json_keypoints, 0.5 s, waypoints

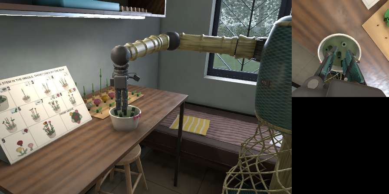R 839 -85 114, -1 -1 -100, -12 -99 1, 28. Camera 839 855 493, -11 -93 -34, -99 11 2
{"arm": {"points": [840.1, -83.4, 233.5, 841.6, -60.8, 113.3, 835.9, -108.3, 113.8]}}

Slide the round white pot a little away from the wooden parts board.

{"arm": {"points": [840.4, -83.1, 210.1, 842.3, -60.6, 89.8, 836.6, -108.1, 90.3]}}
